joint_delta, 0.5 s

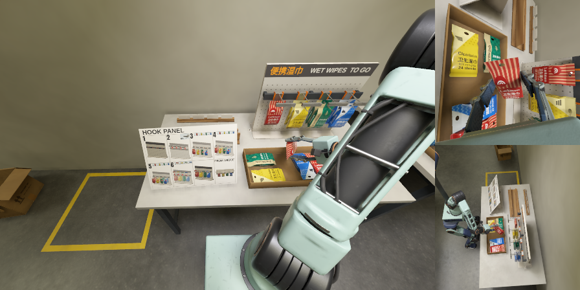R joints 38 32 -17 121 77 58 -51, 453 -218 168, 63 38 -67, 61 29 74, 70. Torso joints 322. Base. Camera -2 134 716, 66 -1 -75, -2 -100 0

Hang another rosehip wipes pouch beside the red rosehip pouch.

R474444523578672448791498
